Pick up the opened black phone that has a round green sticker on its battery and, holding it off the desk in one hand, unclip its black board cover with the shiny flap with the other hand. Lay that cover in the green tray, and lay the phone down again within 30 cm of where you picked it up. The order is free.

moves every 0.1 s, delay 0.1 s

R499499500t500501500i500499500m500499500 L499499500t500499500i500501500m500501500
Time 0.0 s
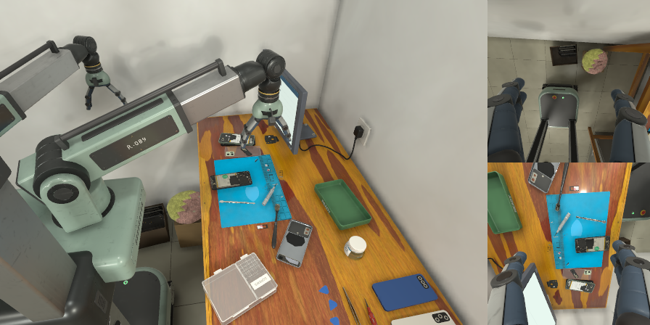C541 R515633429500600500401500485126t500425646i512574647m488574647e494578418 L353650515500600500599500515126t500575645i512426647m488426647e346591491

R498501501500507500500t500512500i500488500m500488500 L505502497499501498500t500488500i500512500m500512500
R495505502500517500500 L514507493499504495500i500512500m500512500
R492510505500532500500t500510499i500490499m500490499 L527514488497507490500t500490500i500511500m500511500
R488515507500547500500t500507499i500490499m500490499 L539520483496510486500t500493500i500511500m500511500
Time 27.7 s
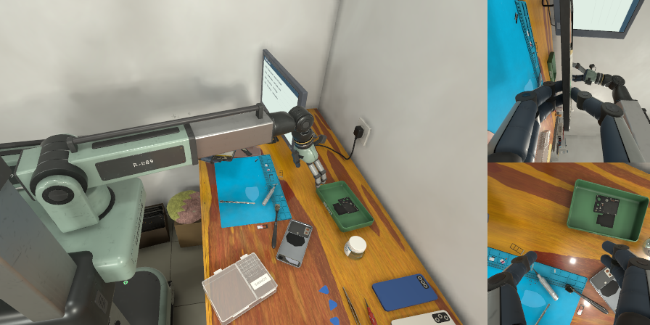C541 R549665429525597508556493417099t500440646i512557647m488557647e509605416 L478667454598500480500400500001t500509644i512491646m488492646e402658449

R442469530494482504500t500506500i500496500m500495500
R441470530495482505500t500502500i500499500m500499500
R440473530495482505500i500501500m500502500
R439480531494481505500
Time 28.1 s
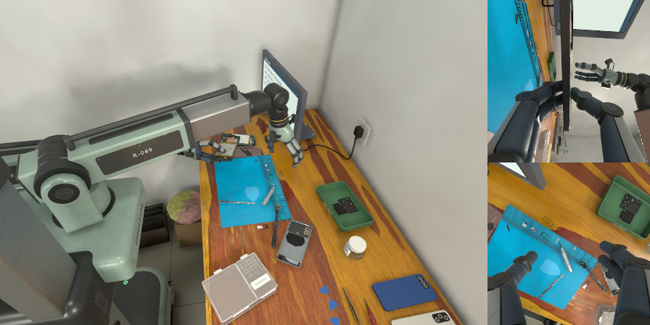C541 R528654440518598506574490433094t500443646i512554647m488554647e493595425 L478667454598500480500400500001t500509644i512491646m488492646e402658449

R438487532494481504500i500502500
R437494533494480504500
R437501532494481504500
R437508532493480505500
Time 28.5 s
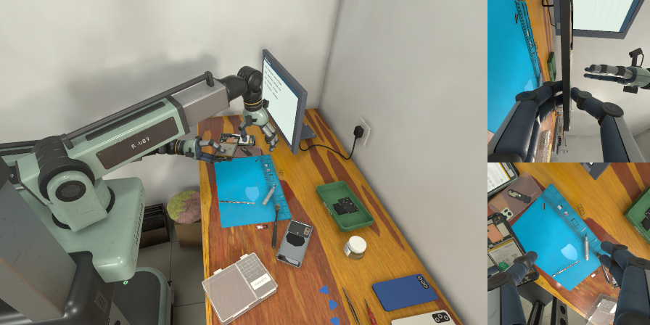C541 R505650451513599502588490454096t500442646i512556647m488556647e476593436 L478667454598500480500400500001t500509644i512491646m488492646e402658449

R439513531493481505500
R448514526495484504500
R460511519496488503500
R477506511
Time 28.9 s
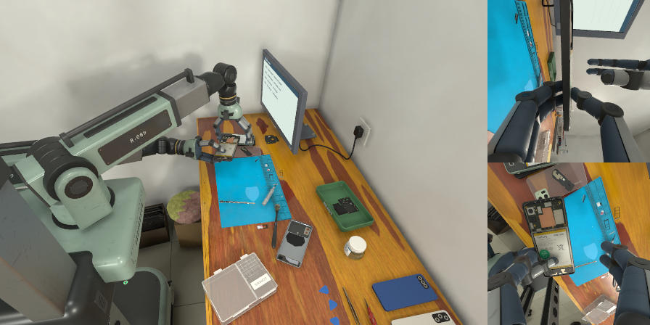C541 R485655461508600496596491475096t500442646i512556647m488556647e462597446 L478667454598500480500400500001t500509644i512491646m488492646e402658449

hold
R497499501500499500500
hold
hold
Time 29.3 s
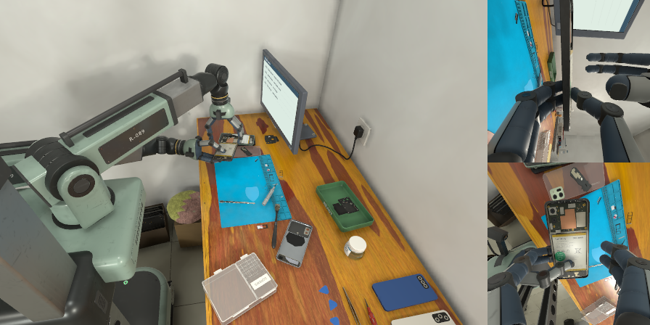C541 R481656463507600495598492479096t500442646i512556647m488556647e460597447 L478667454598500480500400500001t500509644i512491646m488492646e402658449

R499503499t500506500i500496500m500496500
R500508499
R500512499499500500500i500496500m500496500
R500512499i500496500m500496500
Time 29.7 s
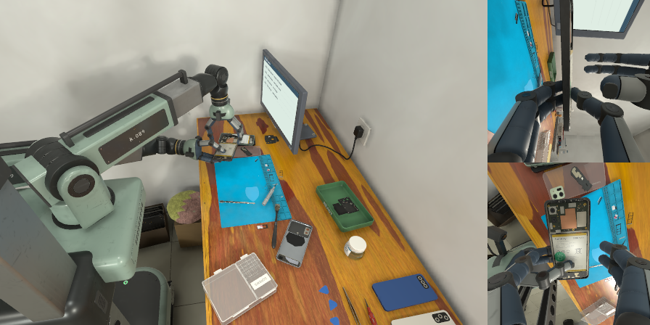C541 R481658463507600495598492480089t500447646i512553647m488553647e460600447 L478667454598500480500400500001t500509644i512491646m488492646e402658449

R500512499498499500500i500496500m500495500
R499511498t500501500i500496500
Rt500503500i500496500m500495500 Li500533478
R499502499t500503500i500496500m500495500
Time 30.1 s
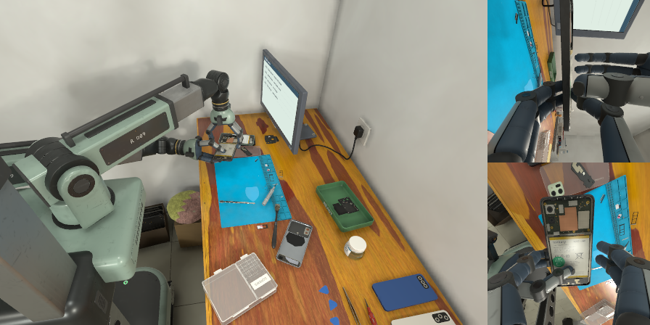C541 R481663463507600493598492481083t500448646i512549647m488549647e461603447 L478667454598500480500400500001t500509644i512491646m488492646e402658449

Rt500503500i500496500m500495500
Rt500503500i500495500m500495500 Lt500470482
Rt500503500i500495500m500495500
Rt500503500i500495500m500495500
